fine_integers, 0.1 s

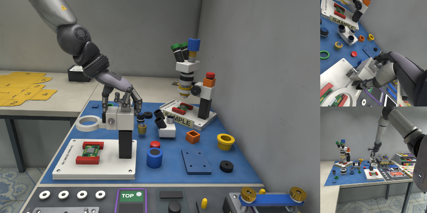R 334 -561 168, 0 0 -100, 31 -95 0, 66, tips 13 1 105, 20 80 106, 5 80 105, -8 36 47. Base. Camera -130 -769 413, 89 19 -42, 24 -97 7
33389,-56110,16759,-30993,-4909,-46,6607,1280,130,10470,2007,8001,10570,480,7993,10534,-843,3566,4731,0,0,0

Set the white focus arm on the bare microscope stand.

33408,-56015,15897,-30994,-4907,-70,5194,1280,830,10470,2007,7701,10570,480,7593,10534,-842,3574,4733,16,-17,0
